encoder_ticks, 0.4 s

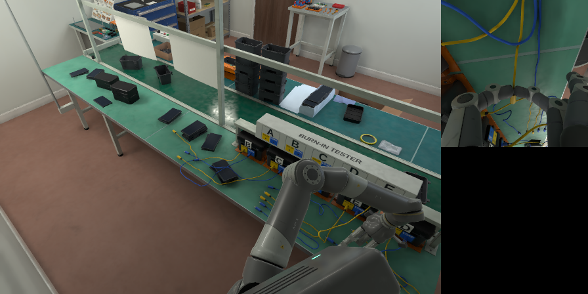R joints 72 67 -63 88 -80 -93 -23, -84 -580 812, 25 -2 -97, 18 98 3, 0, tips 0 -14 158, 30 108 169, 0 9 160, -30 112 167. Torso joints 704. Base. Camera -42 220 1868, 49 -55 -68, -76 -65 -3
2862,2810,1331,3054,1138,988,1790,0,0,-14,158,30,108,169,0,9,160,-30,112,167,704,0,0,2048

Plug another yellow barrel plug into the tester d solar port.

2863,2808,1331,3053,1136,984,1793,0,0,-11,156,30,107,170,0,3,157,-30,110,168,704,0,0,2048
